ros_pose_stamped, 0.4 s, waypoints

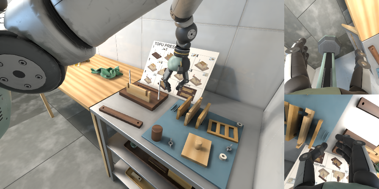R 314 -634 160, 2 6 -100, 32 94 7, 21, tips 0 -21 145, 23 19 147, 0 18 147, -23 19 147. L 485 -12 189, 0 0 -100, 0 -100 0, 126, tips 0 76 145, 23 -74 147, 0 -74 147, -23 -74 147. Base. Camera -195 -368 483, 81 -19 -55, -22 -97 0
right_pose: {position: {x: 0.3137, y: -0.6344, z: 0.1597}, orientation: {x: 0.163, y: 0.986, z: 0.033, w: 0.005}}
right_gripper: {position: 0.0212}
right_thumb: {thumb_x: 0.0000, thumb_y: -0.0205, thumb_z: 0.1451}
right_index: {index_x: 0.0230, index_y: 0.0188, index_z: 0.1466}
right_middle: {middle_x: 0.0000, middle_y: 0.0184, middle_z: 0.1467}
right_ring: {ring_x: -0.0230, ring_y: 0.0187, ring_z: 0.1468}
left_pose: {position: {x: 0.4854, y: -0.0122, z: 0.1887}, orientation: {x: -1.000, y: 0.000, z: 0.001, w: 0.001}}
left_gripper: {position: 0.1261}
left_thumb: {thumb_x: 0.0000, thumb_y: 0.0757, thumb_z: 0.1449}
left_index: {index_x: 0.0230, index_y: -0.0740, index_z: 0.1466}
left_middle: {middle_x: 0.0000, middle_y: -0.0740, middle_z: 0.1466}
left_ring: {ring_x: -0.0230, ring_y: -0.0740, ring_z: 0.1466}
base: {forward: 0.0000, left: 0.0000, turn_left: 0.000}

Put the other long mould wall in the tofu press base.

right_pose: {position: {x: 0.2499, y: -0.6968, z: 0.1355}, orientation: {x: 0.400, y: 0.916, z: 0.030, w: 0.013}}
right_gripper: {position: 0.0213}
right_thumb: {thumb_x: 0.0000, thumb_y: -0.0206, thumb_z: 0.1451}
right_index: {index_x: 0.0230, index_y: 0.0187, index_z: 0.1465}
right_middle: {middle_x: 0.0000, middle_y: 0.0188, middle_z: 0.1467}
right_ring: {ring_x: -0.0230, ring_y: 0.0188, ring_z: 0.1468}
left_pose: {position: {x: 0.4855, y: -0.0121, z: 0.1887}, orientation: {x: -1.000, y: 0.000, z: 0.001, w: 0.000}}
base: {forward: -0.0001, left: -0.0001, turn_left: 0.000}
